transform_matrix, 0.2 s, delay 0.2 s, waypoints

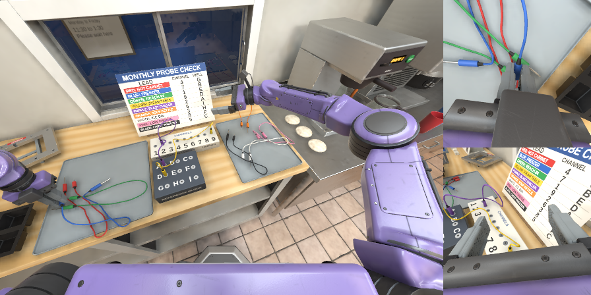R 669 20 221, 19 93 -31, 97 -14 19, 94. L 311 573 62, -8 -7 -99, -62 78 0, 12. Base. Head 0 52. Camera 126 0 596, 62 0 -78, 0 -100 0
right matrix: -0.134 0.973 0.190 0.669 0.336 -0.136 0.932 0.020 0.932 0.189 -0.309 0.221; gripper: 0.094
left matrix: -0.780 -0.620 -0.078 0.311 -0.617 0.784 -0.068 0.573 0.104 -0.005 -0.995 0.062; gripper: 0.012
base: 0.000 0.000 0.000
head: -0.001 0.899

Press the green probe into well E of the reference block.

right matrix: -0.134 0.972 0.191 0.669 0.336 -0.136 0.932 0.020 0.932 0.189 -0.309 0.221
left matrix: -0.148 -0.989 -0.018 0.261 -0.983 0.149 -0.105 0.583 0.106 0.002 -0.994 0.052; gripper: 0.000
head: -0.001 0.897
